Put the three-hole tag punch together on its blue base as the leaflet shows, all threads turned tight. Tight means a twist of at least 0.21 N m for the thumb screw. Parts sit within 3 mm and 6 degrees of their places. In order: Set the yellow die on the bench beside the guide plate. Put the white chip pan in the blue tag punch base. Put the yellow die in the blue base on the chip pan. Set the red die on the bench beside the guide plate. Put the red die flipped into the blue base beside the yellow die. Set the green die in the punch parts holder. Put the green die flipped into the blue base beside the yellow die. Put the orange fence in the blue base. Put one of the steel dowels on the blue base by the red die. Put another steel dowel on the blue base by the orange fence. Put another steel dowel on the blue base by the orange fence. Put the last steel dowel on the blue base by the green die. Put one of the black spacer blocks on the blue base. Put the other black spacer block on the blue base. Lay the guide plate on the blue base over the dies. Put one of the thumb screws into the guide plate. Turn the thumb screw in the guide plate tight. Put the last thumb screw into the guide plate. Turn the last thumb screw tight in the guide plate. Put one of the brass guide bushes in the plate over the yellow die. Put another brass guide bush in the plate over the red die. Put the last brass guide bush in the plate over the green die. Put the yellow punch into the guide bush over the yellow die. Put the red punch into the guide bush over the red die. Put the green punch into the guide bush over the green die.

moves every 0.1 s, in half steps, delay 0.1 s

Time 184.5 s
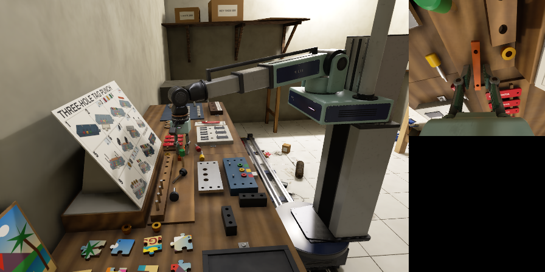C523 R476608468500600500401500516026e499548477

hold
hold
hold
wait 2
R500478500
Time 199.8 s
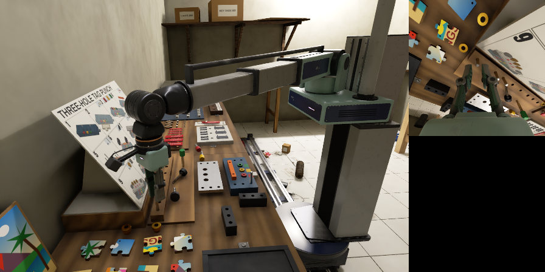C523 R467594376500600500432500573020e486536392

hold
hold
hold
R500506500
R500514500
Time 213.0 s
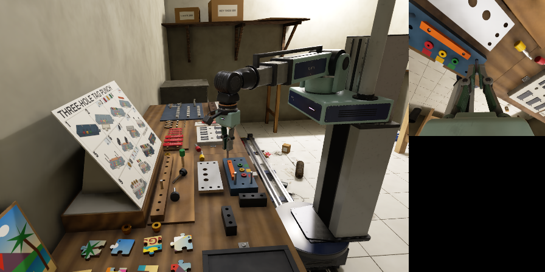C523 R520593443500600500432500573007e540535457

hold
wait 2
R500504500
R500508500
R500510500
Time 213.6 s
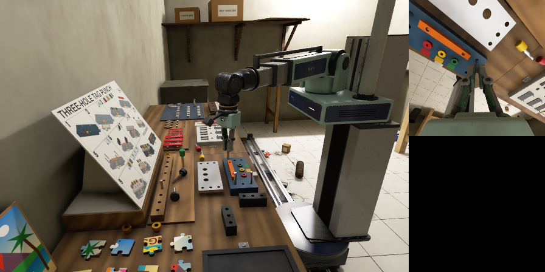C523 R520594443500600500432500573007e540536457

R500510500
R500512500
R500512500
R500510500
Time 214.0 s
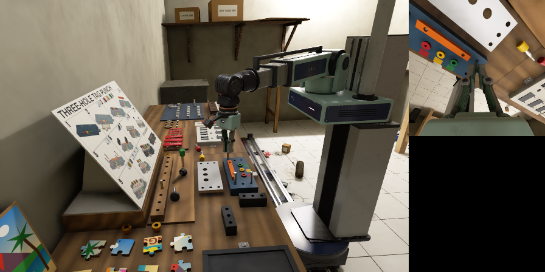C523 R520596443500600500432500573007e540537457

hold
hold
R500510500
R500516500
R500520500
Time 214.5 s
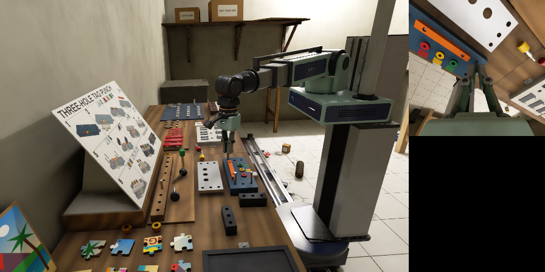C523 R520596443500600500432500573007e540538457

R500522500
R498526499
R498528499
R498526499
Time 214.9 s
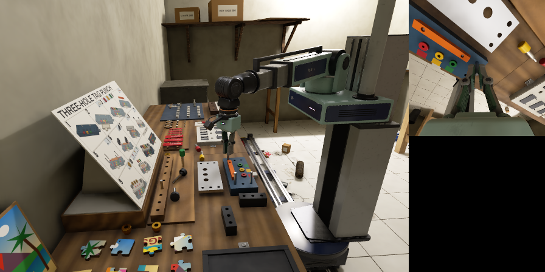C523 R520597443500600500432500573007e540539457

hold
hold
hold
R500506500
R500498500500500500510
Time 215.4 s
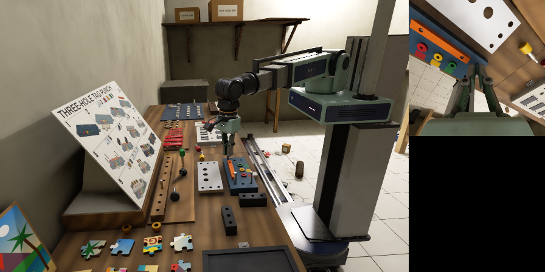C523 R520599443500600500432500573007e540540457

R500498500500500500509
R500496500
hold
hold
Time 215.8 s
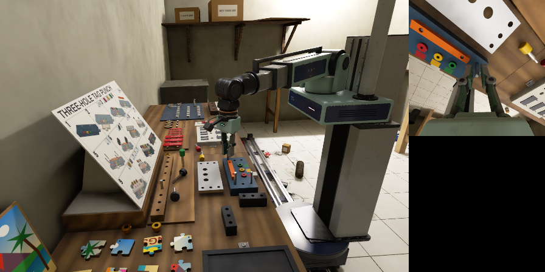C523 R520598443500600500432500573016e541540457

hold
R500490500
R500480500
R500472500
R500470500
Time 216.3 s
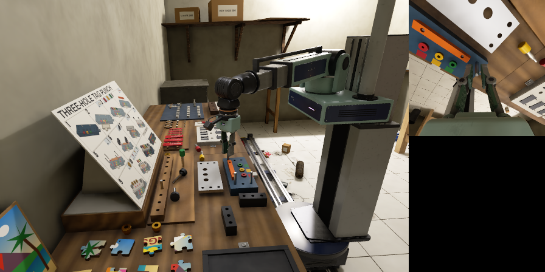C523 R520597443500600500432500573016e541539457

R500478500
R500486500
hold
R500498500500500500484
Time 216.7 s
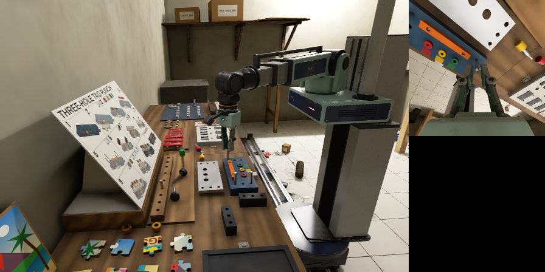C523 R520593443500600500432500573016e541535457

R500500500
hold
hold
hold
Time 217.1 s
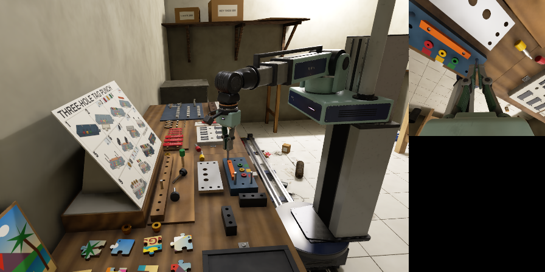C523 R520593443500600500432500573000e541535457

hold
R500502500
R500506500
R500512500
R500518500
R500524500
R500530500
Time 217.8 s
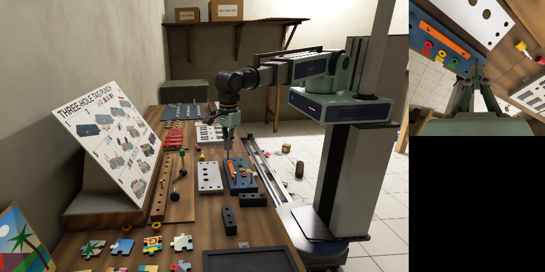C523 R520593443500600500432500573000e541535457

R498534499
R498532499
hold
hold
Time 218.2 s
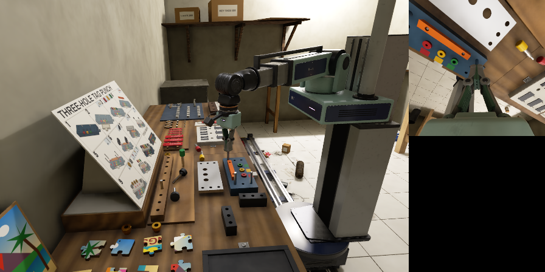C523 R520594443499600500432500573000e541537457

R498512499
R498500499
R498496499
hold
hold
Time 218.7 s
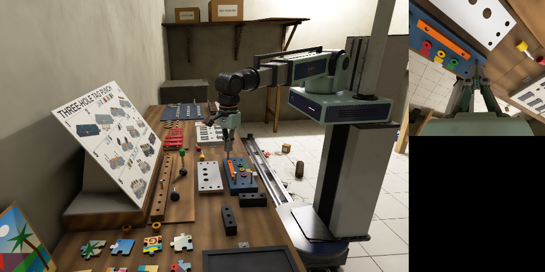C523 R520594443500600500432500573000e541536457

hold
hold
hold
R490486493500498500500
R474472480500494500515
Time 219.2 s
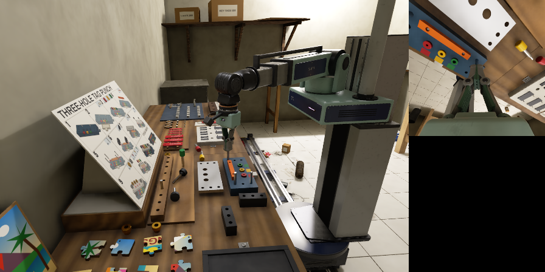C523 R520594443500600500432500573000e541536457

R442464455500490500500
R411464432500484500500
R387470413500480500500
R374476404500478500500
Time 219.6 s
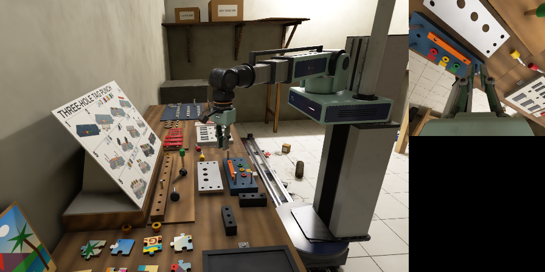C523 R513589437500600500429500570015e534532452

R369484399500476500500
R366490398500476500500
R364498397500476500500
R366506398500476500500
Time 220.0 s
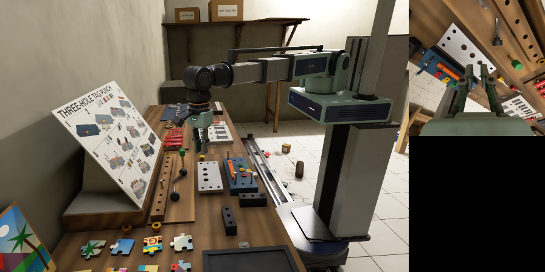C523 R493586422500600500421500561015e514529436

R370520402500478500500
R380534409499480502500
R409546431499484502500
R441552456499488502500
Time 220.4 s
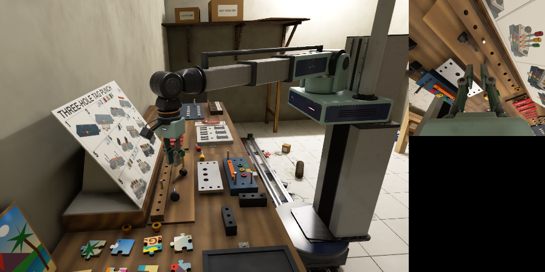C523 R473588406500600500414500550015e493531421

R472540479
hold
hold
hold
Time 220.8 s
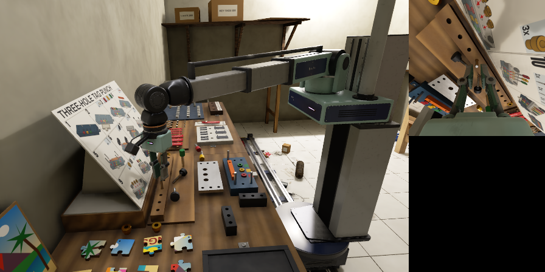C523 R466595401500600500411500546015e486537415

hold
R500506500500500500505
R500514500
R500522500
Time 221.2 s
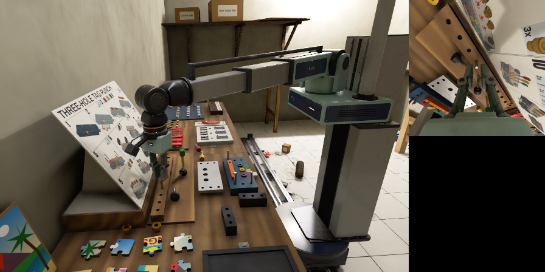C523 R466595401500600500411500546020e486537415

R500528500
R500526500
R500520500
R500512500
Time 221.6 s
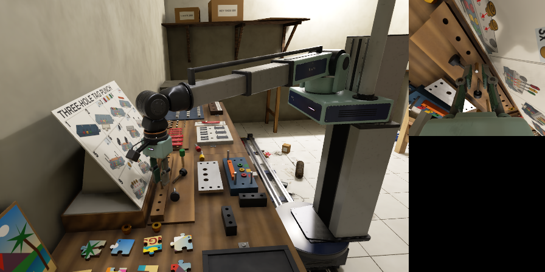C523 R466599401500600500411500546020e486541415

hold
hold
R500502500500500500480
hold
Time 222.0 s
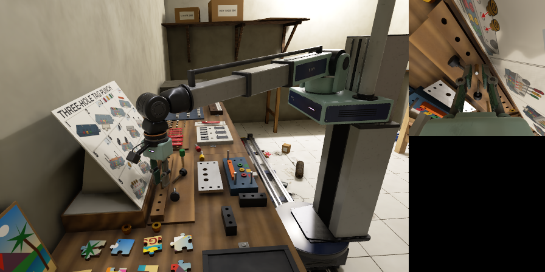C523 R466600401500600500411500546020e486542415

hold
hold
hold
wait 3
R500482500
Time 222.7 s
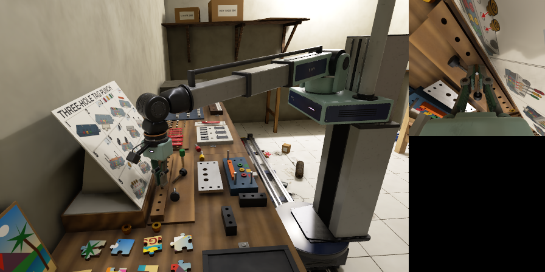C523 R466601401500600500411500546007e486542415

R502462501
R505434503
R518418509
R548410529500498500500
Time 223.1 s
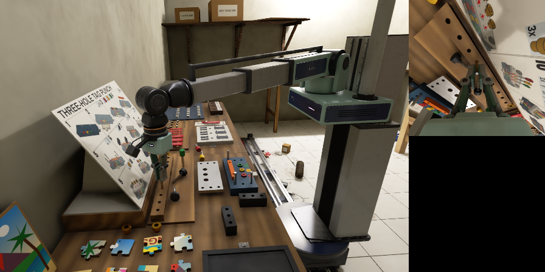C523 R466594401500600500411500546007e486538415

R582414551500494500500
R614432572500492500500
R631454583500490500500
R641476588501488498500
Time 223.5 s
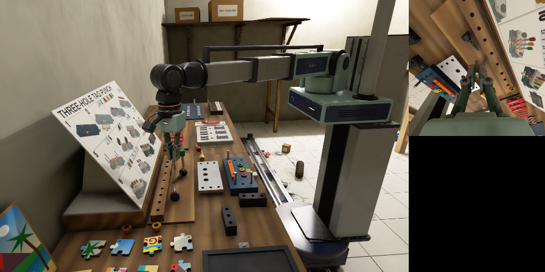C523 R478582409499600500410499543007e496526422

R645490590501488498500
R644502592501488498500
R644510592500488500500
R644520592500488500500
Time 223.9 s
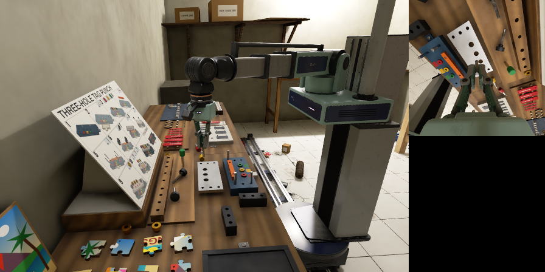C523 R501580423500600500407500537007e518524436

R643530589500488500500
R636542585501490498500
R624554579501492498500
R593560559
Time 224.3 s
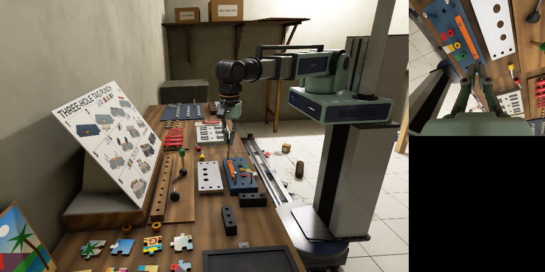C523 R523585437499600500405500532007e540528451

R560558537
R528542519
hold
hold
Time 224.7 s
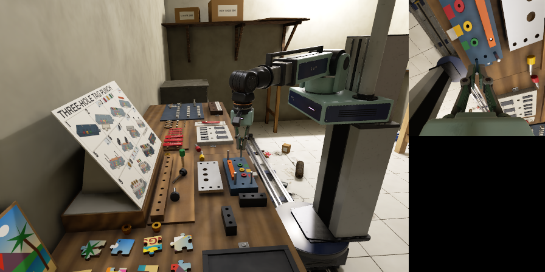C523 R532593443500600500405500530007e552535458

R500502500
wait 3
R500504500
R500508500
R500510500
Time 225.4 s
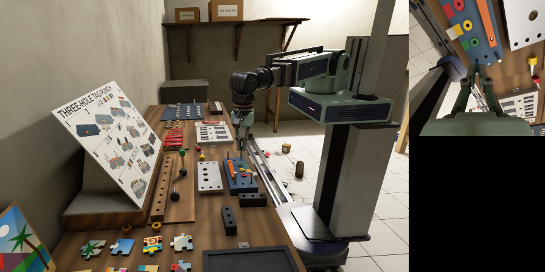C523 R533594443500600500405500530007e552536459

R500510500
R500510500
R500512500
R500510500
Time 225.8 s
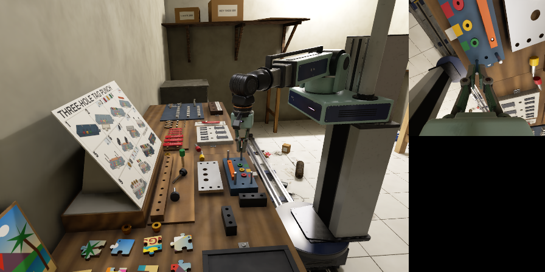C523 R533596443500600500405500530007e552537459

hold
hold
R500512500
R500516500
R500520500
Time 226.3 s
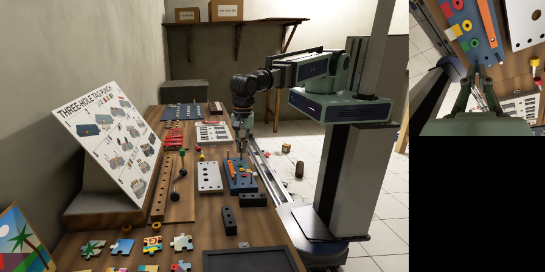C523 R533596443500600500405500530007e552538459

R500522500
R500526500
R500528500
hold
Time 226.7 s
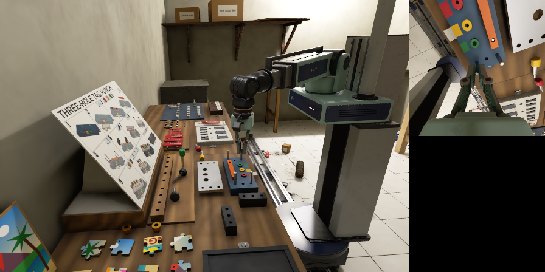C523 R533597443500600500405500530007e552539459

hold
hold
hold
R498506499
R498500499500500500510
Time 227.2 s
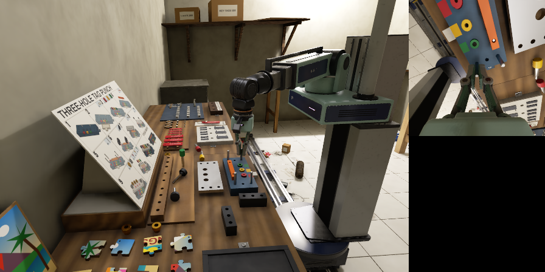C523 R533599444500600500405500530007e552540459

R498498499500500500509
hold
hold
hold
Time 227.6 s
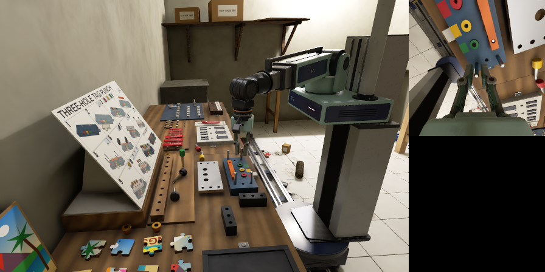C523 R532599443500600500405500530017e552540459

hold
hold
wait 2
R500488500
R500476500
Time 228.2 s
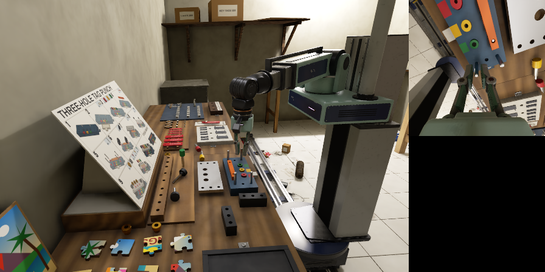C523 R532598443500600500405500530016e552539459

R500466500
R502466501
R500476500
R500486500
